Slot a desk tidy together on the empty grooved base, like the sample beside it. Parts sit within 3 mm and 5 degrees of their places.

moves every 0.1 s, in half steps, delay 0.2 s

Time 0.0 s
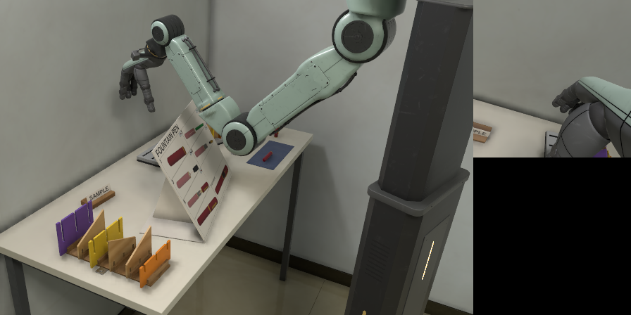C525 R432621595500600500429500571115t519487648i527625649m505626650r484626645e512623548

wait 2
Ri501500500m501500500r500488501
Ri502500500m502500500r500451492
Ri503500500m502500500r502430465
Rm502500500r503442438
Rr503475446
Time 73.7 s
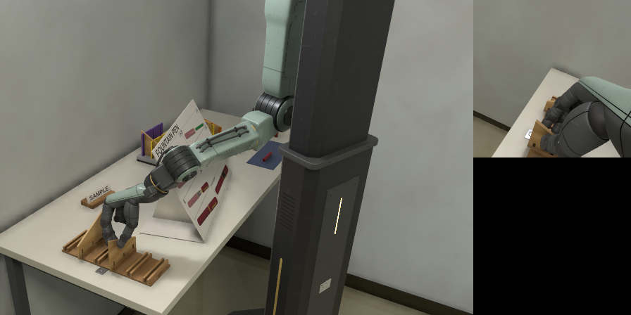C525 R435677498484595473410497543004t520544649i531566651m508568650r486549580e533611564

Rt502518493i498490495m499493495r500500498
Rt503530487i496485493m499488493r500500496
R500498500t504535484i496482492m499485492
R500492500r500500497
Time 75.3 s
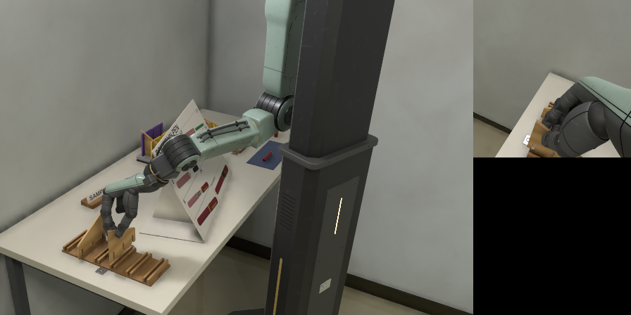C525 R435668499484595473410497544000t520546648i531564650m510564649r486551568e534611565

R478446569503520497500
R477448580505522497500
R477452588506522499500
R480456592504524501500
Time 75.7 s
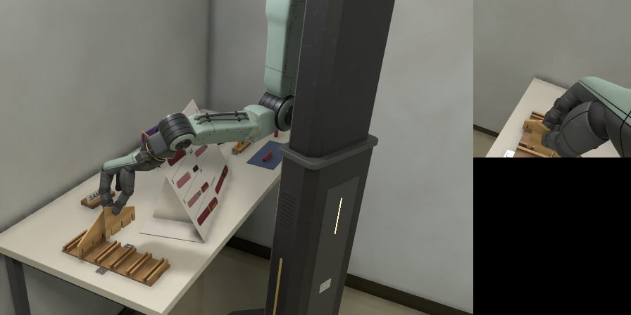C525 R431657512482596477416497555000t520546648i531564650m510564649r486551567e536611566

R483464595502526501500
R485474598504526499500
R488484602504528499500
R493492603504530499500
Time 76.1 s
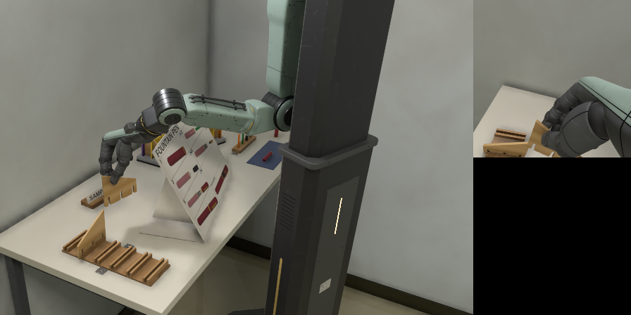C525 R426648533479596482428497569000t520546648i531564650m510564649r486551567e537611566

R499496603504532499500
R503498602504532499500
R503500604504530499500
R505500604504530499500t506534484
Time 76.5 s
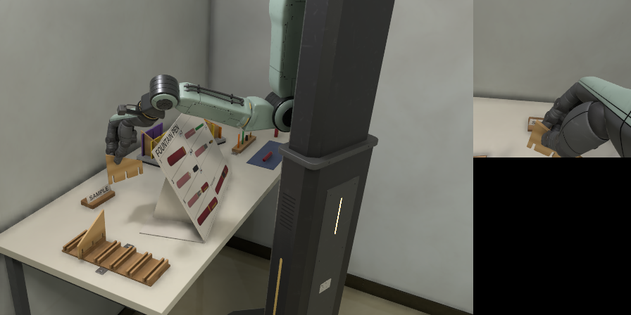C525 R425646556477597489445496583000t520546648i531564650m510564649r486551567e539611565

R507500603504532499500
R507498603502532501500
R507498603502530501500
R509498603504530499500
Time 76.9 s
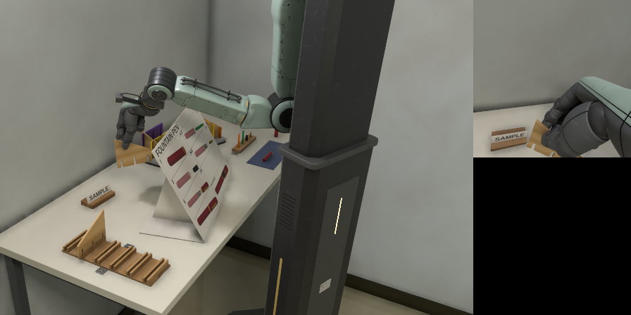C525 R426646579476597495465496594000t520547648i531564650m510565649r486551567e538611563

R510498605504530499500
R510498605502528501500
R511496602502528501500
R515496601502530501500
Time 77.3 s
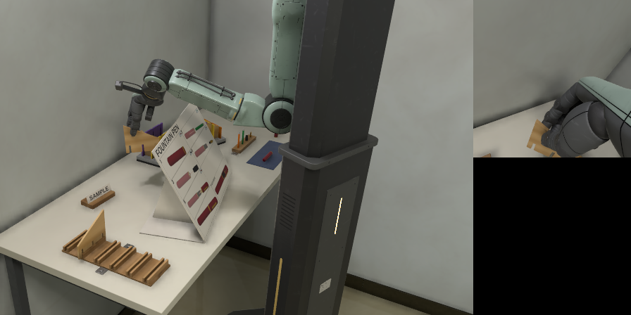C525 R428645602475597501486495599000t520547648i531564650m510565649r486551567e534611562

R516494603502528501500
R516494603502528501500
R516494603503528503500
R518494603503526503500
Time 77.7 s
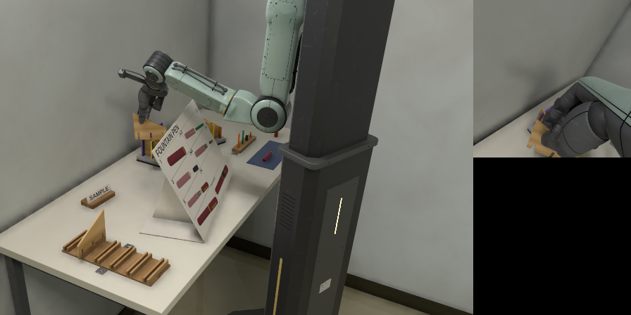C525 R432644625475597506507495600000t520547648i531564650m510565649r486551567e526611564

R519494602500526502500
R519494602500526502500
R520498604501526504500
R521502602501526504500
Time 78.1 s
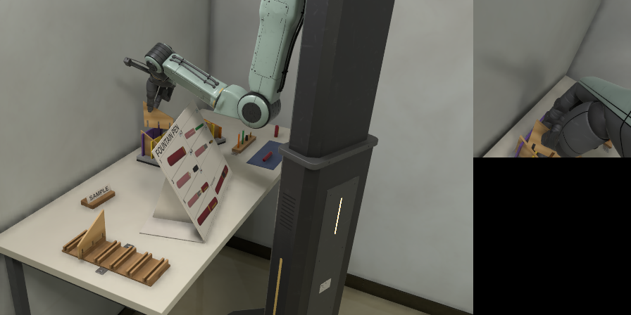C525 R436642648474596511527496596000t520547648i531564650m510565649r486551567e518610570

R517514584502522501500
R514528563502516501500
R507532535
R500528510
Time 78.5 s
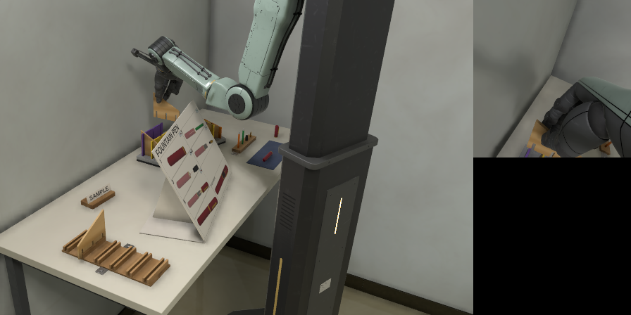C525 R440644668474595515543497590000t520547648i531564650m510565649r486551567e512608578

R500518500502502500500
hold
R500502500
hold
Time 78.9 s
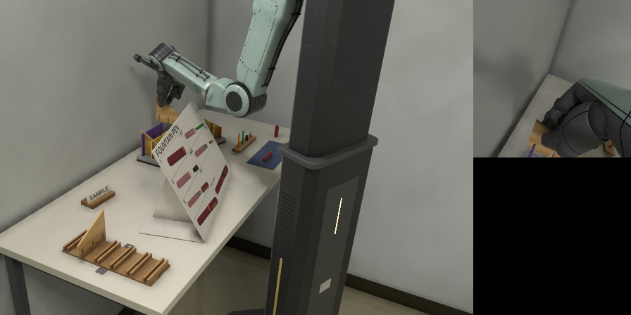C525 R441649671474595516545497589000t520547648i531564650m510565649r486551567e511608578

hold
R500504500
R500512500
R500516500
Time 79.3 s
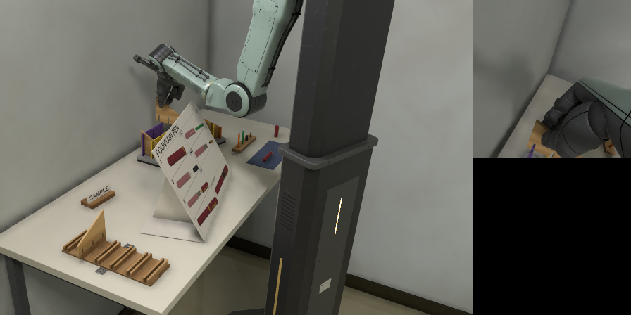C525 R440650671474595517545497589000t520547648i531564650m510565649r486551567e511608578

R500516500
R500522500
R500528500
R502532500
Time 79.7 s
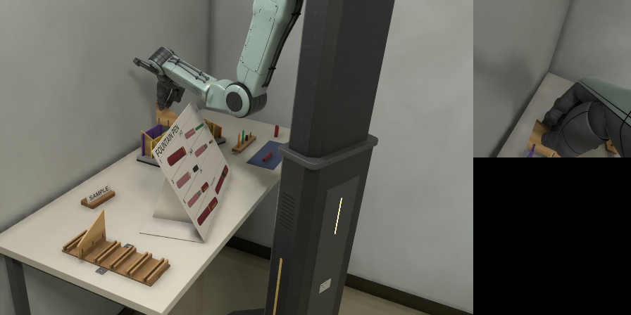C525 R440653671475595517545497589000t520547648i531564650m510565649r486551567e512608578

R502534500
R500534500t507534484
R498534500
R498534500
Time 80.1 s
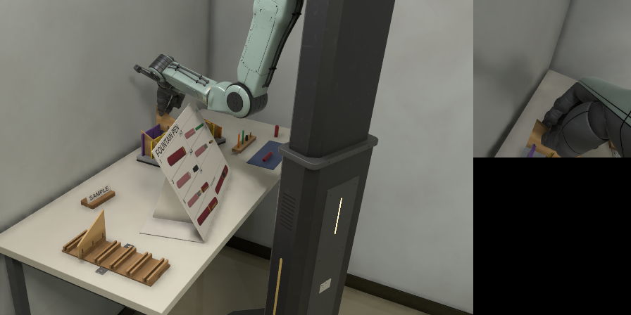C525 R441660671474595517545496589000t520547648i531564650m510565649r486551567e512608578

R500534500
R500530500
R500522500
R500512500
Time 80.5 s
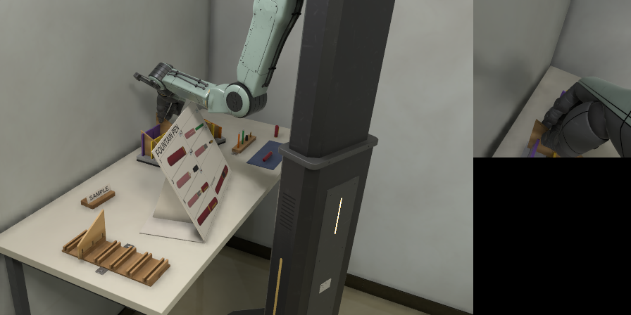C525 R440666671475595517545497589000t521547648i531564650m510564649r486551567e511608578

R500508500
R500508500
hold
R499502502500500500500
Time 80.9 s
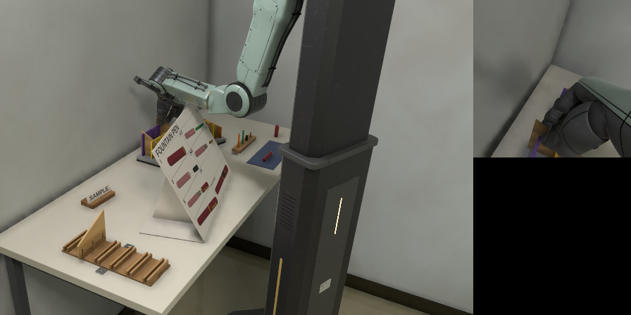C525 R440668671474595517545496589000t521547648i531564650m510564649r486551567e511608578

hold
hold
R500502500
R500500500
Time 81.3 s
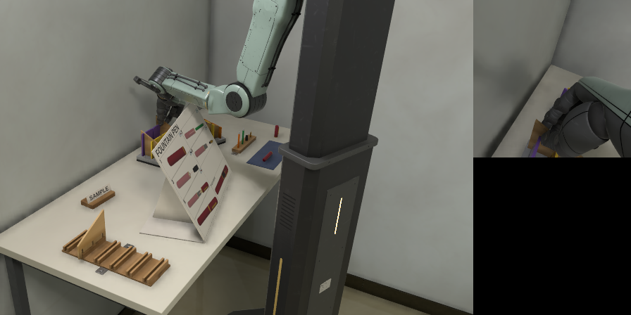C525 R440668671474595517545496589000t521546648i531564650m510564649r486551567e511608578

hold
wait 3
R500502500t504520492i498490496m498492496
R500504500t500502500i500499500m500499500
R500506500498498500500t500499500i500501500m500501500
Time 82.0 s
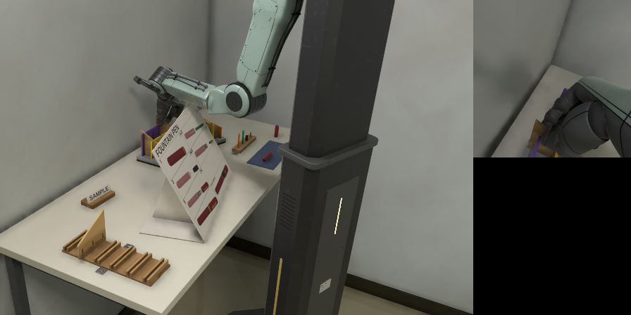C525 R440668671474595517545496589000t521546648i531564650m510564649r486551567e511608578

hold
R502506500t500500499i499501499m500501499
Ri500502500
Rt500497500i500505500m501504500
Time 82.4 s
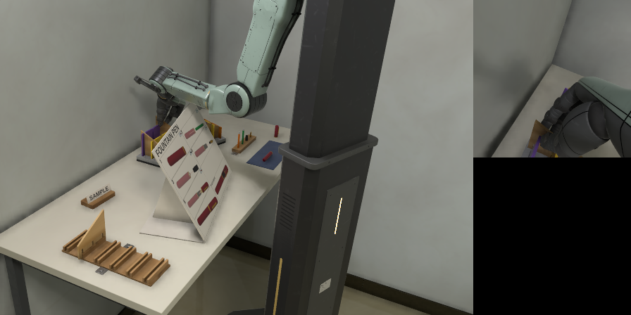C525 R440668671474595516545497589003t520544649i531565650m510566649r486551567e512608578

Rt500492500i500511500m500508501r500498505
Ri500513500m499507501r500498506
Rt499496500i500512500m498504500r500499506
Rt499500500i500502500m498501500r500499507
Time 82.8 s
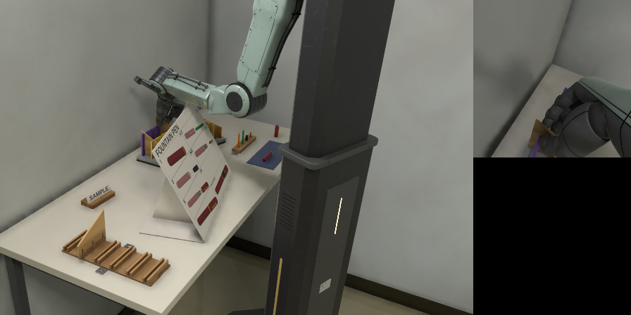C525 R440668671474595516545497589017t520537648i531575650m510573650r487550571e512608578

Ri500497500r500499506
Rr500499505
hold
R500496500
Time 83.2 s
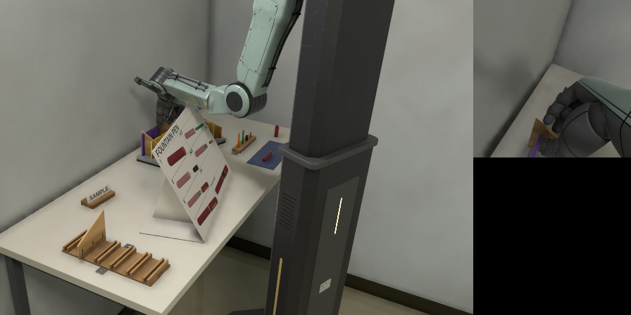C525 R440668671474595516545497589019t519537648i531576650m508574650r487548579e512608578

R500492500
R501486498
R503482495498500500500
R506482492494498501500
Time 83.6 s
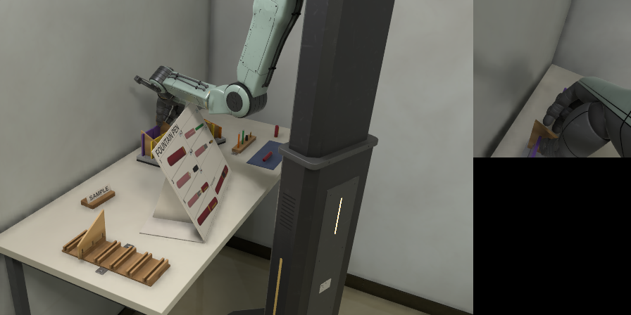C525 R440667671474595516545497589018t519537648i531575649m508574650r487548580e512608578

R511486487490496502500
R514492482486494503500
R514496480486494503500
R514500482488494503500
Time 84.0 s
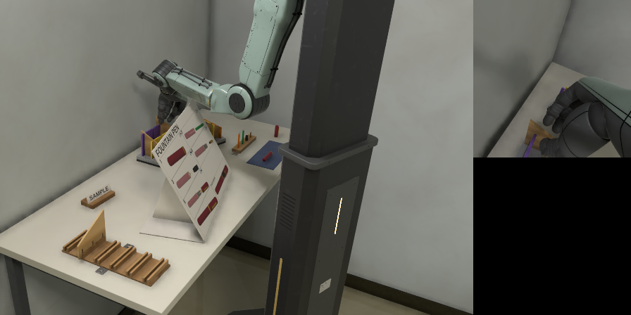C525 R442664668472596509542504591018t519537648i531575649m508574650r487548580e515609577

R511504487490496502500
R508510490492498502500
R507516494
R507520496
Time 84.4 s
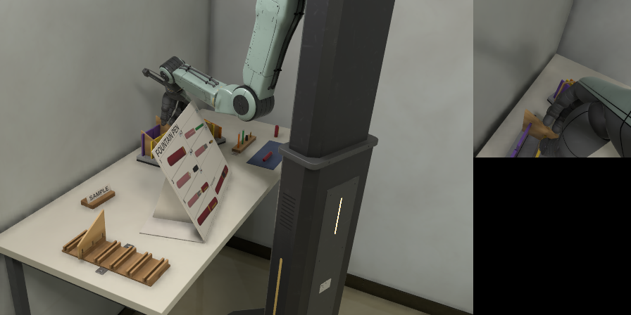C525 R445665664470595501539512591018t519537648i531575649m508574650r487548580e517609575

R505524497
R504528499i500500501
R502530500i500501501
R502526500
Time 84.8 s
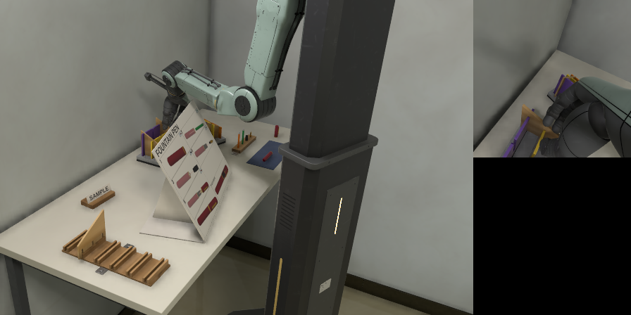C525 R446669663470595500539512591017t519537648i530572649m508574650r487548580e518610575

R504524499i501505502
R502516500i501506502
Ri501506502
Ri501507502
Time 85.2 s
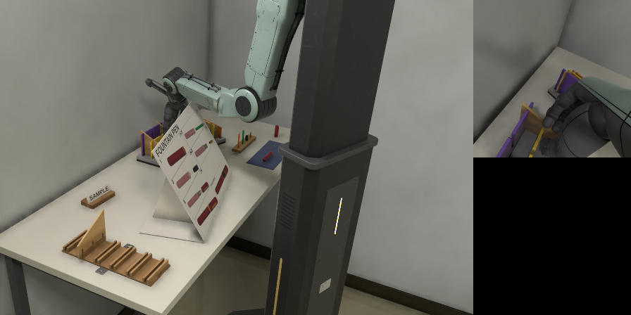C525 R447673663469595501539512591016t519537648i530571649m508574650r487548580e519610574

Ri501508502
Ri501508502
R500498500i501509502
R500480500i501510502
R495462487501496498500
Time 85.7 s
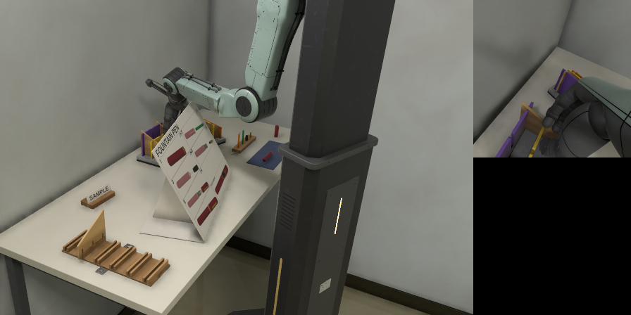C525 R447673663470595501539512591017t519537648i531573650m508574650r487548580e519610574

R489456455504486493500i500501500
R483464424508478490500i499495499
R478476404509472487500i499494499
R476488397509468485500
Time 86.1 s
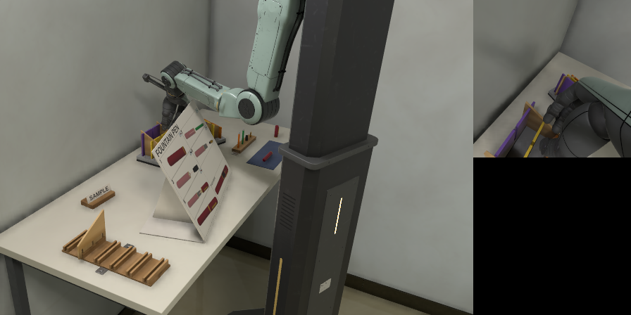C525 R445664654474597501531507595020t519537648i531579651m508574650r487548580e522611569

R476496395509468485500
R476498395509468487500
R476498395509468487500
R476498395509468485500
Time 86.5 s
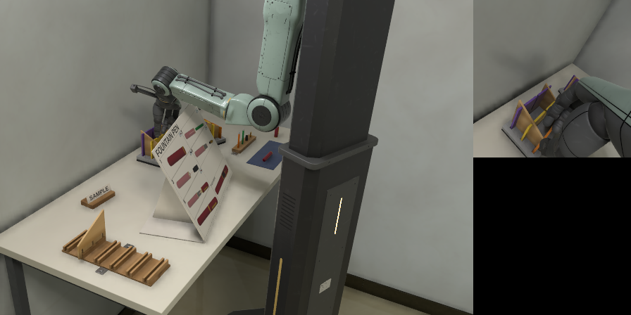C525 R440662631484599505508497600018t519537648i530575650m508574650r487548580e530611563

R476498395509468485500
R475498393509468485500
R475500393507468486500
R476500395507468486500
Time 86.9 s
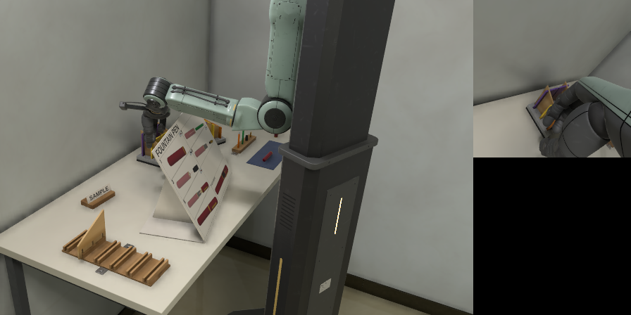C525 R435662608494599510484489598018t519537648i530575650m508574650r487548580e534611562

R475498393506468484500
R475498393508468484500
R475500393507468486500
R475500393506468484500
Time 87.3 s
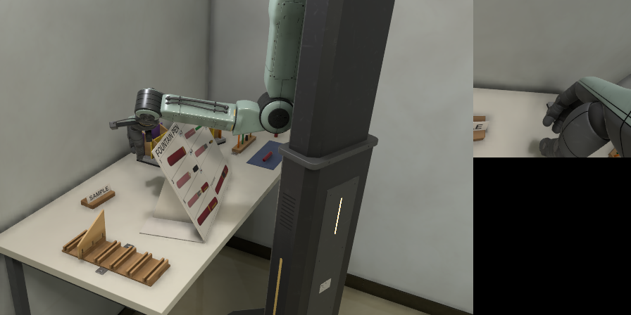C525 R431661585502599517460485590018t519537648i530575650m508574650r487548580e531611562

R475498393506468484500
R477498392506468484500
R477500390506468484500
R475500391506468484500
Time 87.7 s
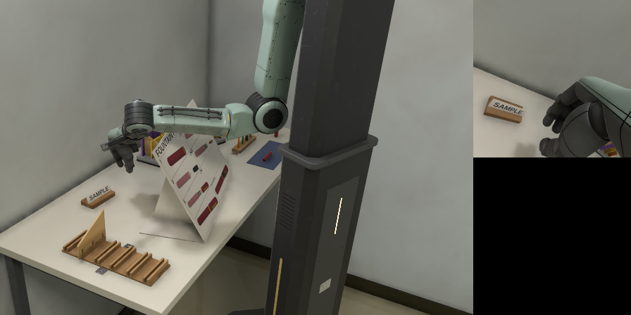C525 R426661562508597525438486577018t519537648i530575650m508574650r487548580e523611559

R475500393506468484500
R477502392506468484500
R477504392508468484500
R479508400506472484500
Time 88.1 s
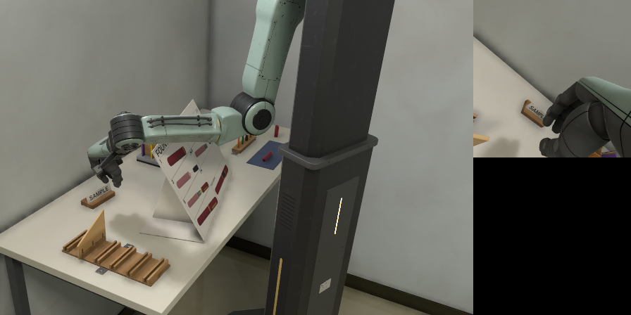C525 R421661538513593534420490559018t519537648i530575650m508574650r487548580e513609551

R483516416503476487500
R487522439502482491500
R494522467501490496500
R497516486500496498500
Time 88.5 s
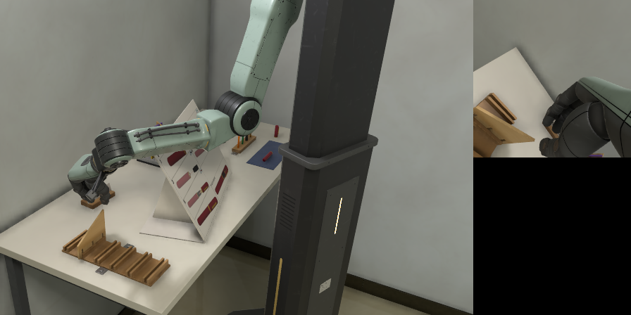C525 R418664520515590541410496543018t519537648i530575650m508574650r487548580e505606541

R499508496
hold
hold
R500512500498498500500
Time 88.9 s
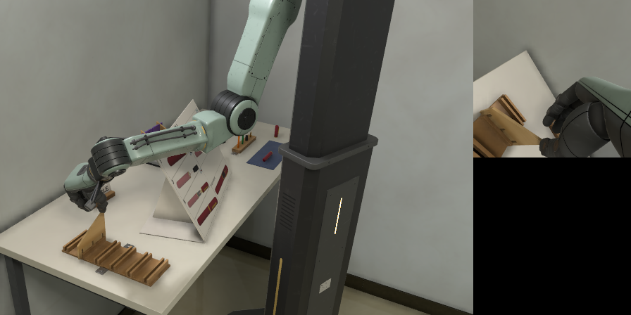C525 R417666518516590541409497541018t519537648i530575650m508574650r487548580e504605540

R500526500
R500536502
R500540502
R500534500
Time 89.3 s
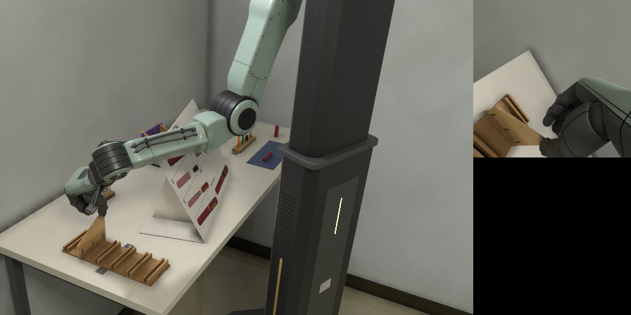C525 R417671518515590541409497540018t519537648i530575650m508574650r487548580e504605540

R500522498
R500510500
hold
hold
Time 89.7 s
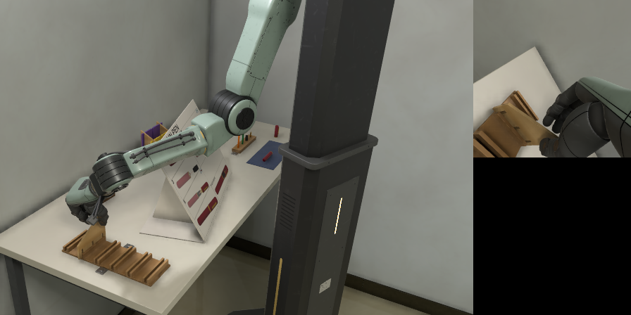C525 R417677518515590541409497540018t519537648i530575650m508574650r487548580e503605539

hold
Rt500502500i500496500m500497500
Rt500504500i500494500m500496500
Ri500494500m500495500
Rt500504500i500494499m500495500
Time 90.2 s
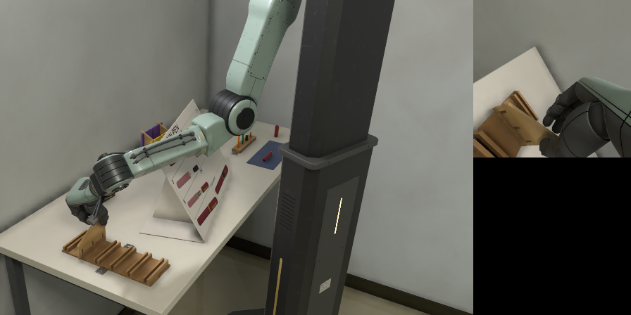C525 R417677518515590541409497540015t519538648i531573650m508573650r487548580e503605539

Rt500504500i500494499m500495500
Rt500504500i500495500m500495500
Rt500504500i500496500m500495500
Rt501505498i499498499m500498499
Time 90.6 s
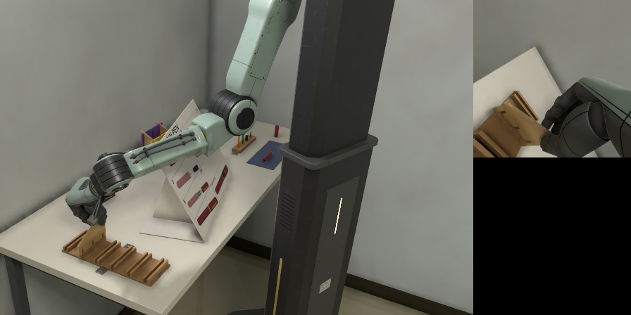C525 R417677518515590541409497540004t519543649i531565650m508566650r487548580e503605539

Rt502519493i498492496m499493496r500501497
Rt504530486i497486493m499488492r500500496
R500496500t504532486i497484493m499486492
R500486500i496484493m498485492r500500497
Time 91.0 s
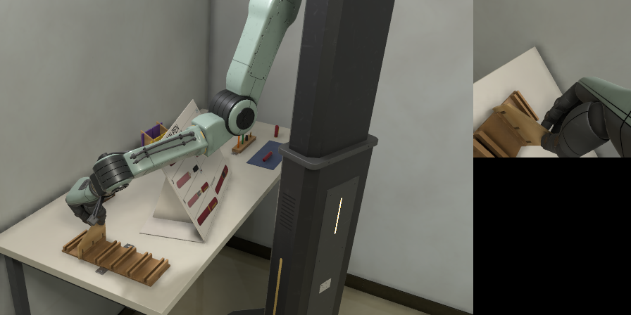C525 R417677518515590541409497540000t520545648i531564650m508564649r486549578e503605539

R502476500r500500497
R502468500r500500497
R500472500r500501497
R500486500t504531486r500501497
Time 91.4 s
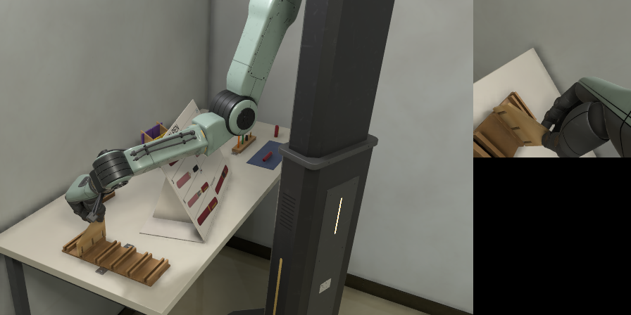C525 R417673518515590541409497540000t519546648i530564650m505564649r487549574e504605540

hold
Ri497483492r500501497
hold
R501490506500498500500
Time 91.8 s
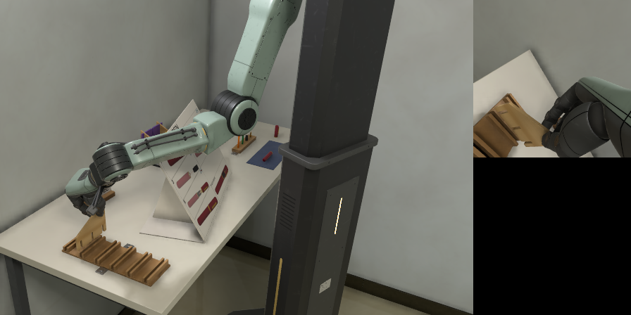C525 R417670518515590541409497540000t519546648i530564650m505563649r487550570e504605540

R502476518500494500500r500502498
R505466538498488499500
R507460560497480497500
R510462580497474497500
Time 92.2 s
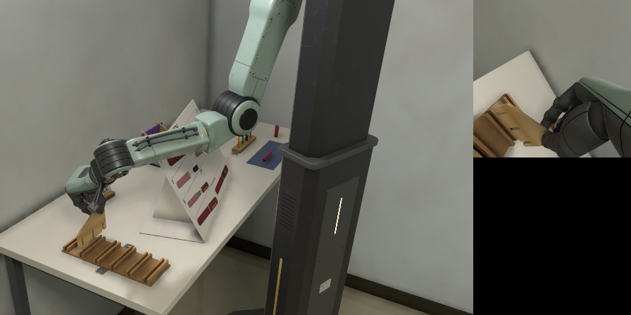C525 R417667521514590541407497537000t520546648i532563649m505564649r486552567e508607544

R511466594498472499500
R513470600495470497500
R512472598495468497500
R514476596498468499500
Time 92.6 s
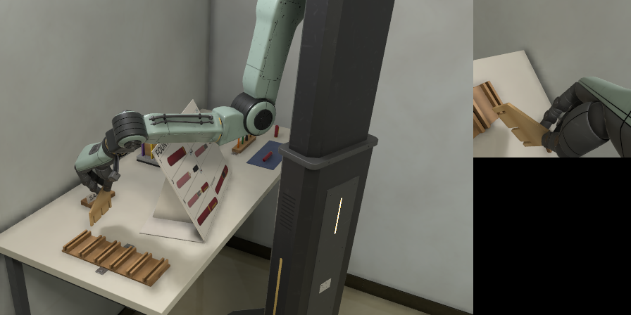C525 R419659539508591540402500518000t520546648i532563649m505564649r486552567e522611558

R513478592500470498500t503531486i494483492
R512480588500472498500
R510484582500474500500
R511486578500476500500
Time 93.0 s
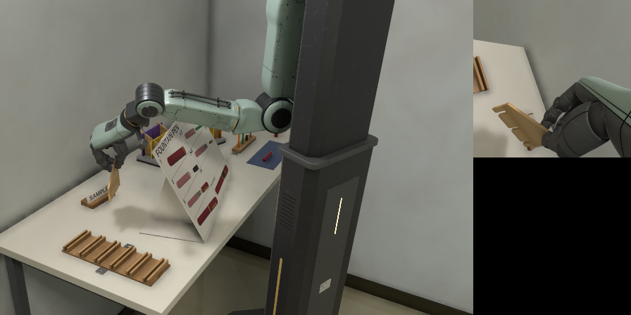C525 R422653560500592538400503494000t519546648i530564649m504563649r486552567e535611563

R511486578500476500500
R511488578500476500500
R511488578502476501500
R511490578502474501500t503531486
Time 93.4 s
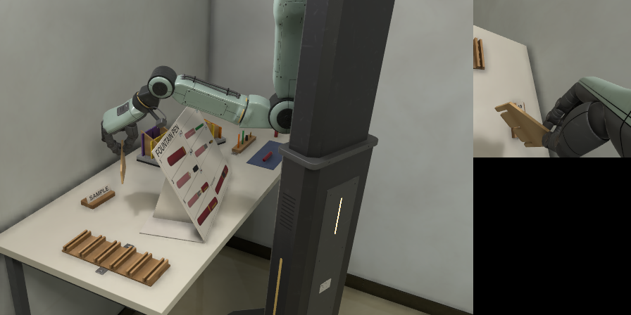C525 R424650578493593537403502475000t519546648i528564649m504563649r486552567e540611561

R512490580500474500500
R512490580500474500500
R512490581502474500500
R513490585502472500500
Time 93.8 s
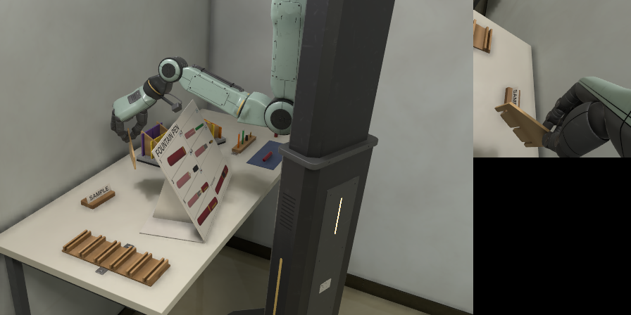C525 R426648595484593534410501456000t519546648i528564649m504563649r486552567e536611560

R513488594500470502500t502531486
R515488601500468502500
R516490603500468500500
R516490603500466500500
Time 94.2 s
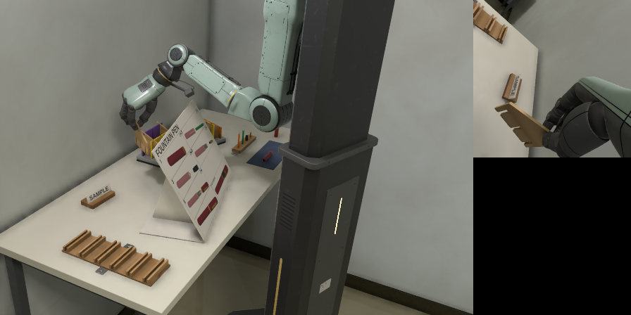C525 R429645615475592530422500437000t518546648i528564649m504563649r486552567e525611568

R516490603502466501500
R516490603502466501500
R516494603500468500500t501531486
R515500601500468500500
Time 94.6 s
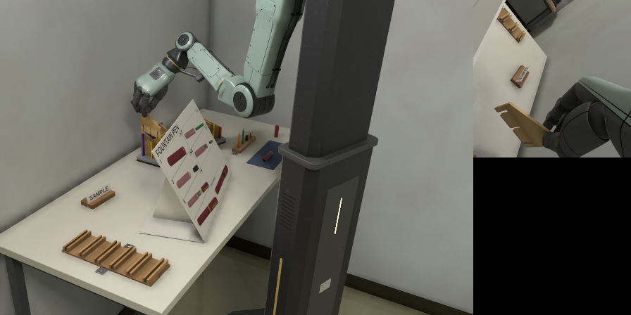C525 R432643638466591523441499419000t518546648i528564649m504563649r486552567e514607587

R512516581500474500500
R508528558500482500500
R505530528502490500500
R501524506
